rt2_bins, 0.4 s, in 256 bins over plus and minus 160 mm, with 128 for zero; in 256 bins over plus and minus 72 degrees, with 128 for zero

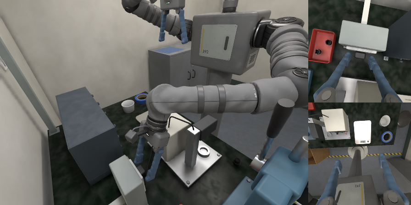R 327 -94 439, 0 0 -100, 3 -100 0, 124. L 708 127 109, 38 -2 -93, -8 -100 -1, 60. Camera 842 383 553, -52 -66 -54, -75 65 -7

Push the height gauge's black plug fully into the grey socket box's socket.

0 128 128 128 128 128 128 0 114 123 180 128 128 128 132
